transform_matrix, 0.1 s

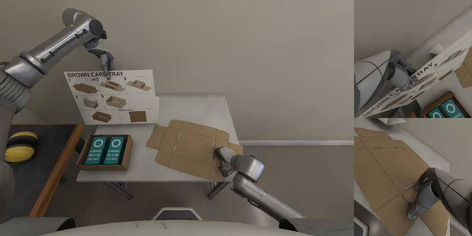R 403 -205 6, -4 13 -99, 98 18 -2, 26, tips 15 21 122, 17 80 123, 6 47 80, -11 43 71. L 719 329 301, -50 -4 -87, -86 9 49, 0, tips 17 -39 133, 25 -53 135, 6 -52 134, -11 -50 130. Base. Head 0 52. Camera 129 1 731, 61 0 -79, 0 -100 0
right matrix: -0.175 0.984 -0.042 0.403 0.975 0.179 0.135 -0.205 0.140 -0.018 -0.990 0.006; gripper: 0.026; thumb: 0.015 0.021 0.122; index: 0.017 0.080 0.123; middle: 0.006 0.047 0.080; ring: -0.011 0.043 0.071
left matrix: -0.062 -0.864 -0.500 0.719 -0.995 0.093 -0.038 0.329 0.079 0.495 -0.865 0.301; gripper: 0.000; thumb: 0.017 -0.039 0.133; index: 0.025 -0.053 0.135; middle: 0.006 -0.052 0.134; ring: -0.011 -0.050 0.130
base: 0.000 0.000 0.000
head: 0.002 0.908

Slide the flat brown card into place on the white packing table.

right matrix: -0.172 0.983 -0.059 0.393 0.975 0.178 0.130 -0.210 0.138 -0.035 -0.990 0.001; gripper: 0.027; thumb: 0.015 0.021 0.123; index: 0.016 0.078 0.124
left matrix: -0.061 -0.863 -0.502 0.720 -0.995 0.093 -0.038 0.329 0.080 0.497 -0.864 0.301; thumb: 0.013 -0.068 0.120; index: 0.020 -0.035 0.126; middle: 0.006 -0.048 0.132; ring: -0.011 -0.046 0.129
